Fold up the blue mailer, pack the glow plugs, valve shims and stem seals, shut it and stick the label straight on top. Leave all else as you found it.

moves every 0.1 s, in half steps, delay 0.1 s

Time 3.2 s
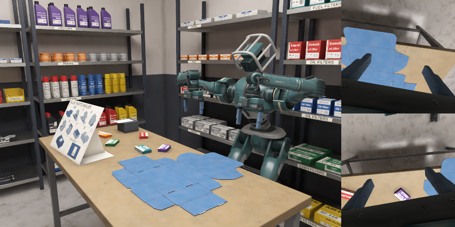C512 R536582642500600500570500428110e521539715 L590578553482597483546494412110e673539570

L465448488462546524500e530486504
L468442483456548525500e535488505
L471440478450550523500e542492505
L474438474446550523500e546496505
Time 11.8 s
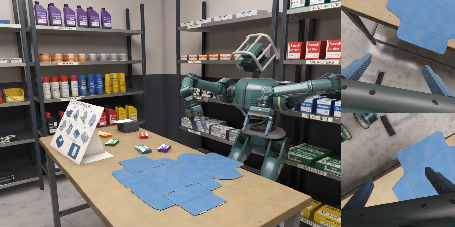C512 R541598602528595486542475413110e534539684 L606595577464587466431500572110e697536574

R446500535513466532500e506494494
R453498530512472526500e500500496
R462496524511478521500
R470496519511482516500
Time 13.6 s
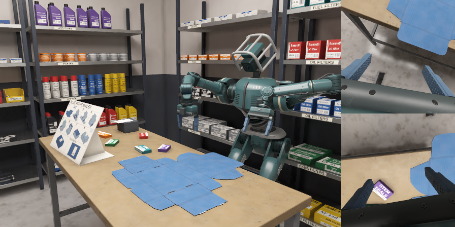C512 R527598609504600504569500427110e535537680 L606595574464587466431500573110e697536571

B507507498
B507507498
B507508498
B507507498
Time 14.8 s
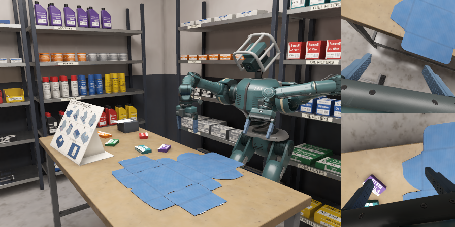C512 R526598600504600504568500426110e535537672 L604595564463587467432500574110e695536560

hold
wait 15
E501501
E512514
E535541
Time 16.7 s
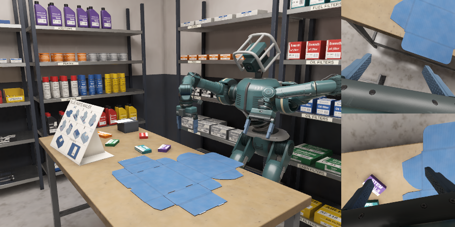C512 R526598600504600504567500426110e535537672 L604595564463587467432500574110e695536560

E561572
E577591
E574587
E553562
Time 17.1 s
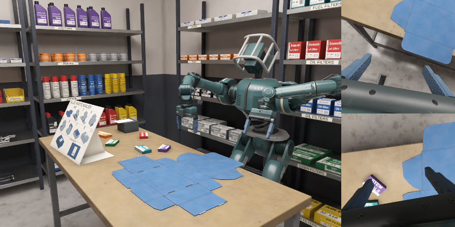C512 R526598600504600504567500426110e535537672 L604595564463587467432500574110e695536560

hold
hold
hold
hold
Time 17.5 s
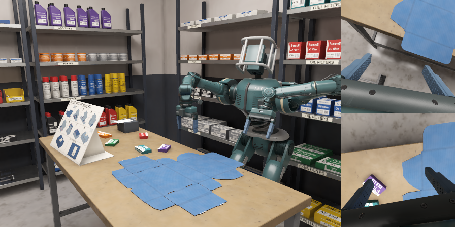C512 R526598600504600504567500426110e535537672 L604595564463587467432500574110e695536560

hold
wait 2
E493486
E480460
E467433
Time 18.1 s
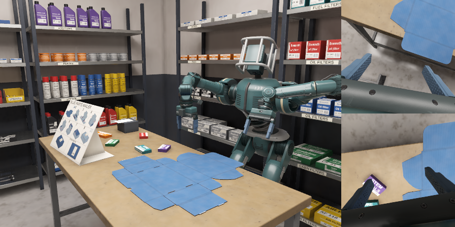C512 R526598600504600504567500426110e535537672 L604595564463587467432500574110e695536560

E462421
E468432
hold
hold
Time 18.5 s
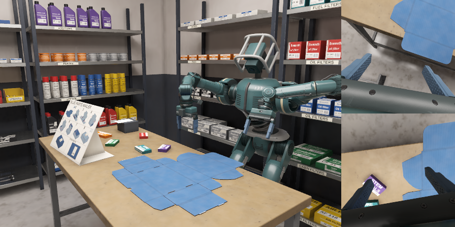C512 R526598600504600504567500426110e535537672 L604595564463587467432500574110e695536560

hold
hold
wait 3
B502499502
B511495510
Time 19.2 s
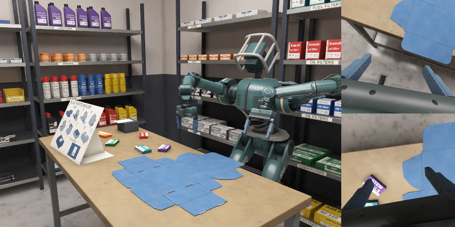C512 R526598600504600504567500426110e535537671 L604595564463587467432500574110e695536560

B523490521
B536485532
B546481541
B554478549
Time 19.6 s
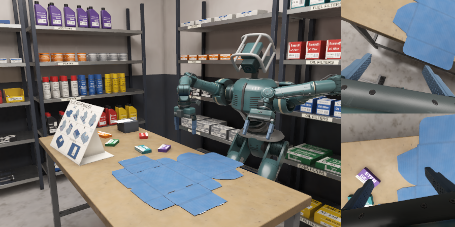C512 R521597588504600504572500431110e522537657 L601595558465587464427500569110e691536560

B558476552
B559476553
B555477550
B549480545
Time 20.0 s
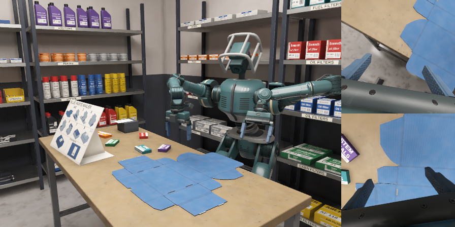C512 R511598560503600505582500443110e503537629 L595595542472587459418500557110e685536559

B540484537
B529488527
B516493515
hold
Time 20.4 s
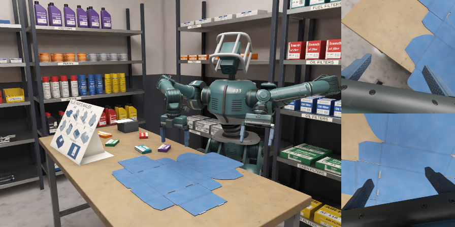C512 R509598541503600505587500451110e495537612 L594595532476587457412500548110e681536558

hold
hold
hold
hold
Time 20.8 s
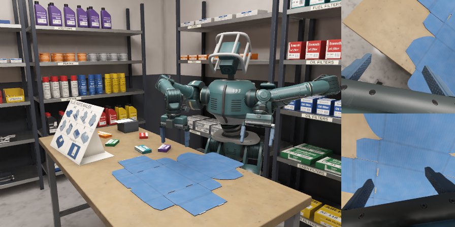C512 R509598541503600505588500452110e495537612 L594595532476587457412500548110e682536558

hold
R489514501500508500500
R475530505500518500500
R461548508500528500500
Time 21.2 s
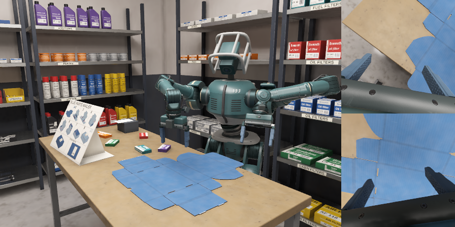C512 R507599541503600505586500448110e493538613 L594595532476587457412500548110e681536558

R454558507500534500500
R450562509500538500500
R450564509498536501500
R456568508498530501500
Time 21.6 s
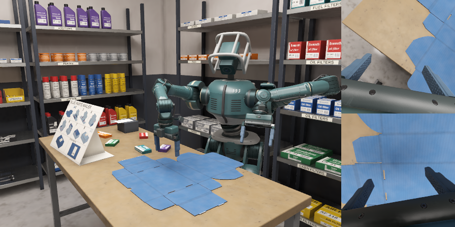C512 R497611543504600504570500429110e488544615 L594595532476587457412500548110e681536558

R469570506500522500500
R483558502500512500500
R496544500
R500530500
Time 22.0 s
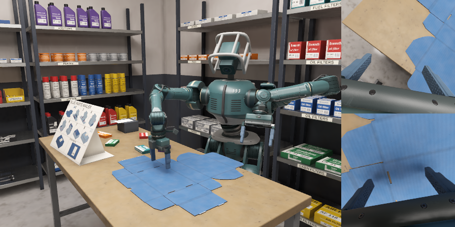C512 R492625544505600503560500420110e487551615 L594595532476587457412500548110e681536558

R502520499
R500510500
R500510500
hold
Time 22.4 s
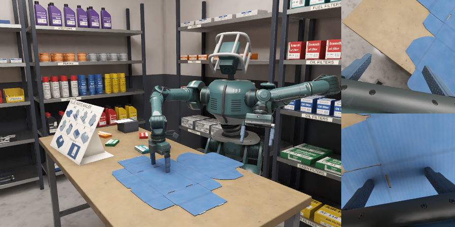C512 R492627544504600503560499420110e487552615 L594595532476587456412500548110e681536558

hold
R507510492
R517510481501502502500
R533510473503512501500
R546510472502522499500e537504471
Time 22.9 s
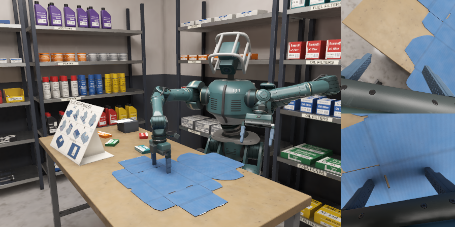C512 R495627540504600502557499417109e490553612 L594595532476587456412500548110e681536558

R555510472502530499500
R563510473502534499500
R563510477502538499500
R559508483503536496500
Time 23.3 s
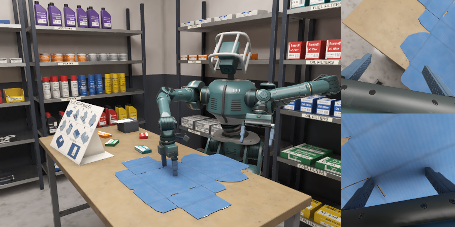C512 R506627535504600501535499406110e497553607 L594595532476587456412500548110e681536558

R546508493503530496500
R533508498503522496500
R519508501503512496500
hold
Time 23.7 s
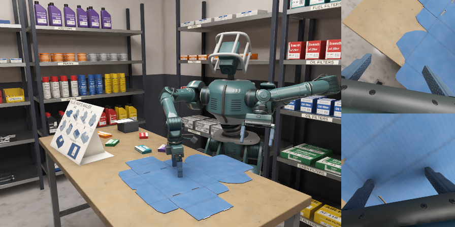C512 R512627534506600501519500402110e499552605 L594595532476587456412500548110e681536558

hold
hold
R506486503502500499460 L483506477500506500460
R504464507500498500460 L464514451500512500460
R487446526496492509460 L446520427500520500460
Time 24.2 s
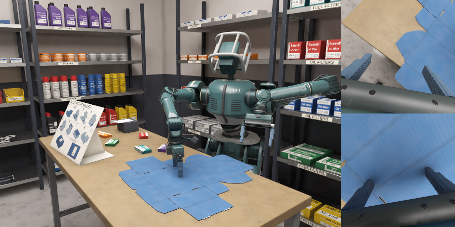C512 R513625534506600501519500402105e499550606 L592596529475587457414500550104e678536556

R471446555491486521460 L435522410500524500460e442496468
R463458575489482529460e450408566 L427524401500526500460
R459474584488478532460e449426573 L427526401500526500460
R458482587488476532460e448448576 L427526401501526502460
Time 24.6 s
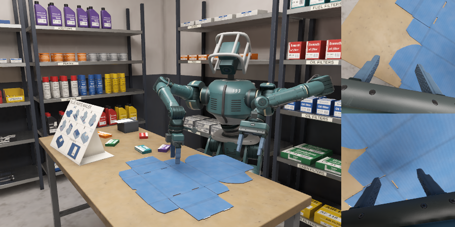C512 R507615546490599494529497404069e488533619 L578601510468587463423499564068e664536548

R459484588486476533460e445468578 L426526402501526502460
R461480587487478534460e448482576 L424524403499528503460
R462482585487478534460e452494574 L427526403498528501460
R467496573489480529463e454514566 L438530415498522501463
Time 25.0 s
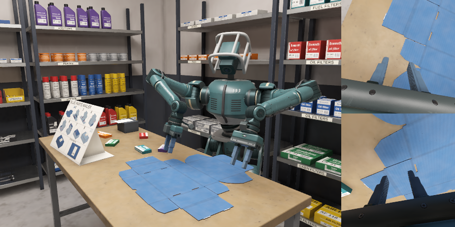C512 R498611564469593480546496411033e477529636 L562606490461587470437498578032e645544542

R474510557492484523500e459532550 L450534434500518500500
R486522533496492514500e470542524 L470538462
R494526510e484532504 L490536485498504501500
R500518500 L499522498
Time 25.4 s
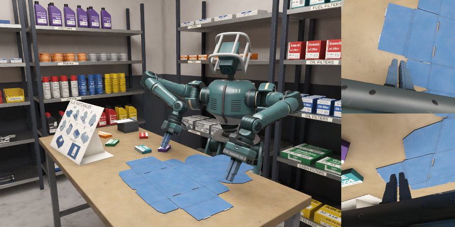C512 R493614574459586471554498416000e471536642 L554613478458587474445498584000e633553540

hold
L500500500
hold
R500504500 L500504500
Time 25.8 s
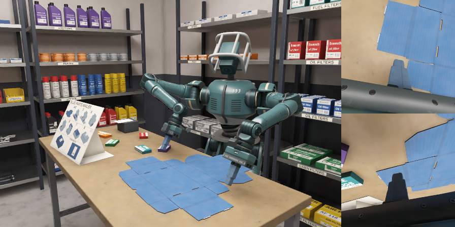C512 R493615574459587472554498416000e471536642 L554615478457587474446499584000e633554540

R502526499 L496524505
R505548497 L491546509
R508550493 L491550512
R507540492 L492540511
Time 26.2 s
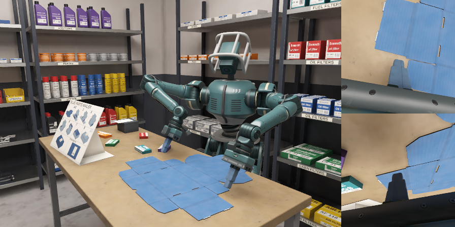C512 R494622574459587472554498416000e471540638 L553622479458587474445499584000e632557540

R506528494 L495528507
R503522496 L497522506
R501510497
L498506501
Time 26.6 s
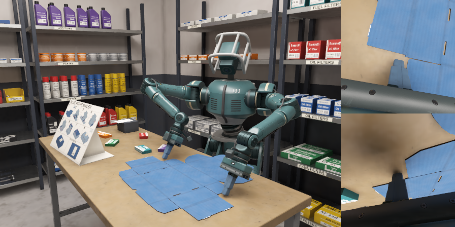C512 R495627573458586472554498416000e472543636 L552626480457586473445499584000e632559540

hold
hold
R505504493 L495504507
R508502486 L491502512
R512502480 L486502517
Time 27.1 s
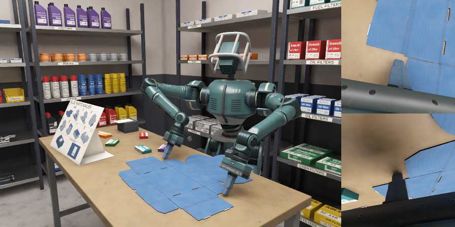C512 R495627572458586472554499416000e472543634 L551626482457586473445499584000e632558540

R510502481 L488502516
hold
L494502506
hold
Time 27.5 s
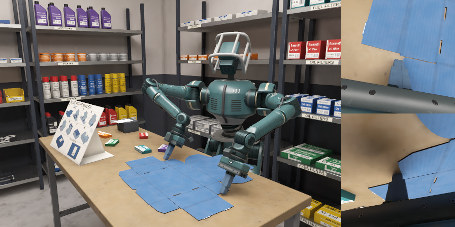C512 R496627570458587473554499416000e473543633 L550626483458587473445500584000e632558540

hold
R505496493
R505492493
R504486491
R504480491
R506472490
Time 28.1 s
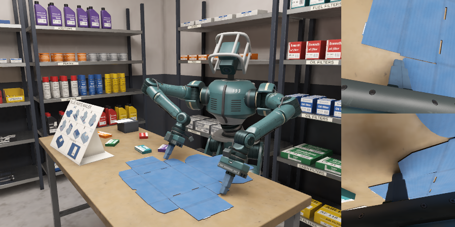C512 R496625570458587473554500416000e473542633 L550626483458587473445500583000e632557540

R509468488
R512464484
R514462479e510474497 L496502505
R517462473496498497500 L497502504
